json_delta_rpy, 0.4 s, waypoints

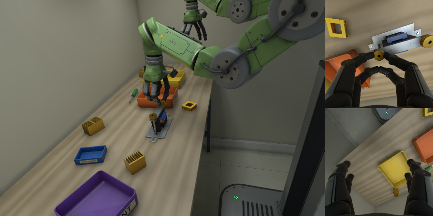R 408 -431 229, 0 0 -100, 55 84 0, 126, tips 18 -74 147, 18 74 147, -18 74 147, -18 -74 147. L 479 -17 92, 6 -2 -100, 29 96 0, 17, tips 18 16 145, 18 -17 146, -18 -5 141, -18 5 141. Base. Camera 212 621 435, 32 -81 -49, -95 -31 -11

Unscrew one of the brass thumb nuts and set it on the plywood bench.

{"right": {"position": {"x": 0.3, "y": 0.0, "z": -0.2}, "middle": {"middle_x": 0.0, "middle_y": -0.1, "middle_z": 0.0}}, "left": {"position": {"x": -2.3, "y": 15.1, "z": 0.3}, "rotation": {"roll": 0.1, "pitch": 0.1, "yaw": 52.6}, "grip": 0.02, "thumb": {"thumb_x": 0.0, "thumb_y": -25.4, "thumb_z": -12.9}, "index": {"index_x": 0.0, "index_y": 36.9, "index_z": -22.0}, "middle": {"middle_x": 0.0, "middle_y": 23.0, "middle_z": -15.0}, "ring": {"ring_x": 0.0, "ring_y": -24.0, "ring_z": -15.0}}, "base": {"forward": -0.1, "left": 0.1, "turn_left": 0.0}}
